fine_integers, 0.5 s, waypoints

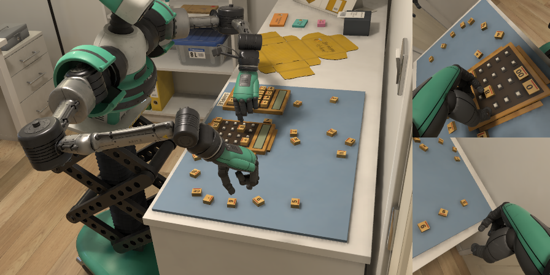R 550 -396 152, 1 1 -100, 83 55 1, 15, tips 14 26 125, 15 68 125, 7 44 74, -10 40 66, -21 39 59. L 438 40 77, -1 17 -99, -4 99 17, 19, tips 14 -23 125, 15 -71 126, 7 -44 74, -10 -40 66, -22 -39 59. Base. Camera 803 -1206 844, -31 78 -55, 95 31 -9
55007,-39645,15152,14829,27620,147,1469,1441,2610,12459,1495,6787,12542,651,4372,7436,-984,4040,6606,-2140,3903,5948,43832,3958,7741,696,-31234,-2620,1900,1445,-2327,12451,1547,-7060,12554,661,-4394,7427,-978,-4028,6600,-2153,-3856,5904,0,0,0

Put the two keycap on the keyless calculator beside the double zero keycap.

54996,-39618,15163,14827,27618,144,1459,1464,2672,12459,1463,6842,12567,646,4368,7442,-990,4014,6538,-2127,3907,5959,47099,7120,9861,11913,-28719,-1303,1936,1456,-2299,12398,1564,-7087,12563,657,-4394,7436,-980,-4032,6617,-2131,-3857,5905,6,1,1
